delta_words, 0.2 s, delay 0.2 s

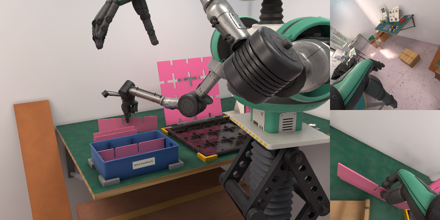R -202 510 1563, -1 100 10, -5 -10 99, 0, tips 15 37 124, 23 51 125, 6 52 124, -10 41 58, -21 40 52. L -83 58 722, 0 100 -1, 98 0 19, 96, tips 15 12 123, 21 -106 124, 4 -106 125, -13 -107 122, -28 -104 102. Base. Camera 592, -1 29 96, 100 3 0

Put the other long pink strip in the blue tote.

R up 76 near 1 ccw 1 open 1t502511496i499494497m500495497r500501498l500501499 L right 0 B500500500
